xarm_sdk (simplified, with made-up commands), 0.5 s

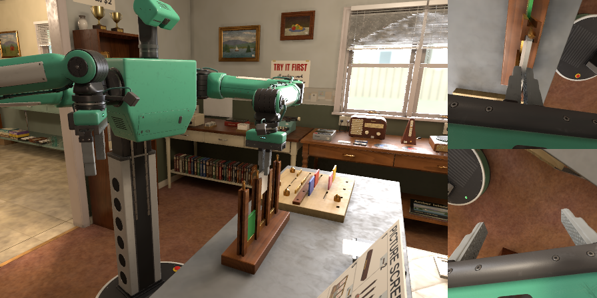R 437 -412 320, 0 0 -100, 82 -58 0, 110. L 591 29 230, 0 -1 -100, -96 -28 0, 5. Base. Camera 1106 -704 527, -66 71 -25, 73 68 1
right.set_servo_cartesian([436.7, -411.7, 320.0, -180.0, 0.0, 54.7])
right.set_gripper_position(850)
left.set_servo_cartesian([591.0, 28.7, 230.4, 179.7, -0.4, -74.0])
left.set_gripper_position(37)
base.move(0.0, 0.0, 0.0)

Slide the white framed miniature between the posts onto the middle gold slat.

right.set_servo_cartesian([436.5, -411.6, 320.0, -180.0, 0.0, 54.7])
left.set_servo_cartesian([591.3, 27.3, 179.0, 179.8, -0.4, -74.0])
left.set_gripper_position(0)
